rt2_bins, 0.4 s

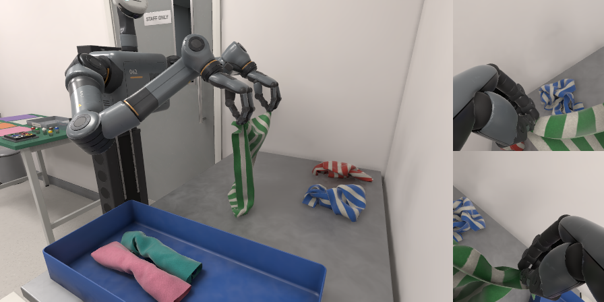R 605 -130 1118, 13 1 -99, 99 8 13, 0, tips 16 45 121, 24 56 124, 6 55 124, -13 52 121. L 608 83 1119, 13 1 -99, -99 -10 -13, 0, tips 17 -50 119, 24 -56 124, 6 -58 125, -13 -52 121. Base. Camera 900 -758 1260, -45 83 -32, 88 48 0

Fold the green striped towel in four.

0 158 131 100 127 135 105 255 128 128 128 128 128 128 128 128 128 128 128 128 158 130 99 128 137 124 255 128 128 128 128 128 128 128 128 128 128 128 128 128 128 128
